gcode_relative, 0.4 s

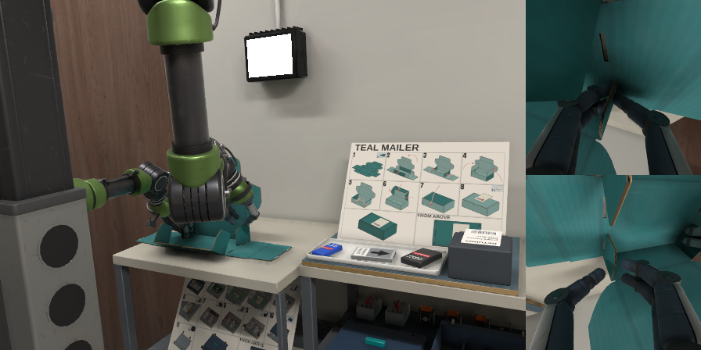R 538 -8 84, 49 30 -82, -16 96 25, 22, tips 0 -20 145, 12 19 147, -12 18 147. L 551 214 23, 51 -30 -81, 16 96 -25, 0, tips 0 6 144, 12 -7 146, -12 -10 146. Base. Camera -515 -710 418, 85 50 -16, 50 -87 -6

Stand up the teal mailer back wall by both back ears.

T1 G91 G1 X-13.2 Y-25.3 Z19.7 A1.7 B-0.3 C13.7 S88.5
T1 M100 (thumb) 0.0 -34.5 0.2
T1 M100 (index) 0.0 33.1 0.1
T1 M100 (middle) 0.0 33.5 -0.1
T2 G91 G1 X0.0 Y-0.1 Z-1.9
T2 M100 (thumb) 0.0 -4.1 -2.7
T2 M100 (middle) 0.0 -2.6 2.2
